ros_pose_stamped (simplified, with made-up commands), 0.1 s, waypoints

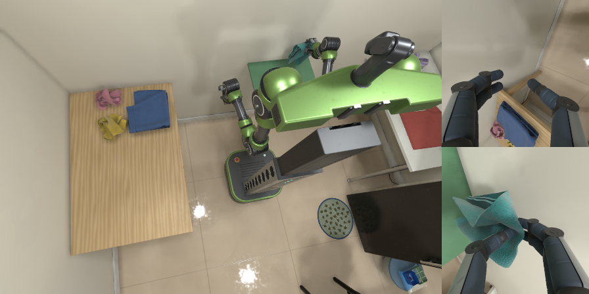R 623 -285 359, 85 -1 -53, 53 -1 85, 0, tips 0 -7 142, 12 9 146, -12 11 147. L 435 290 212, 61 8 -79, -78 -11 -62, 40, tips 0 29 146, 12 -28 147, -12 -28 147. Base. Camera -278 555 1524, 27 -14 -95, -19 -98 9
right_pose: {position: {x: 0.6225, y: -0.2853, z: 0.3587}, orientation: {x: 0.624, y: 0.613, z: 0.341, w: 0.344}}
right_gripper: {position: 0.0000}
right_thumb: {thumb_x: 0.0000, thumb_y: -0.0068, thumb_z: 0.1422}
right_index: {index_x: 0.0115, index_y: 0.0094, index_z: 0.1462}
right_middle: {middle_x: -0.0115, middle_y: 0.0106, middle_z: 0.1467}
left_pose: {position: {x: 0.4345, y: 0.2900, z: 0.2115}, orientation: {x: -0.711, y: 0.622, z: -0.217, w: 0.245}}
left_gripper: {position: 0.0403}
left_thumb: {thumb_x: 0.0000, thumb_y: 0.0292, thumb_z: 0.1456}
left_index: {index_x: 0.0115, index_y: -0.0282, index_z: 0.1466}
left_middle: {middle_x: -0.0115, middle_y: -0.0281, middle_z: 0.1465}
base: {forward: 0.0000, left: 0.0000, turn_left: 0.000}

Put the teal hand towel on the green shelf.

right_pose: {position: {x: 0.6453, y: -0.3277, z: 0.3465}, orientation: {x: 0.621, y: 0.617, z: 0.342, w: 0.343}}
right_thumb: {thumb_x: 0.0000, thumb_y: 0.0178, thumb_z: 0.1262}
right_index: {index_x: 0.0115, index_y: -0.0145, index_z: 0.1339}
right_middle: {middle_x: -0.0115, middle_y: -0.0141, middle_z: 0.1333}
left_pose: {position: {x: 0.4345, y: 0.2901, z: 0.2115}, orientation: {x: -0.715, y: 0.618, z: -0.217, w: 0.244}}
left_gripper: {position: 0.0404}
left_thumb: {thumb_x: 0.0000, thumb_y: 0.0296, thumb_z: 0.1455}
left_index: {index_x: 0.0115, index_y: -0.0283, index_z: 0.1466}
left_middle: {middle_x: -0.0115, middle_y: -0.0283, middle_z: 0.1465}
base: {forward: -0.0003, left: -0.0001, turn_left: -0.001}
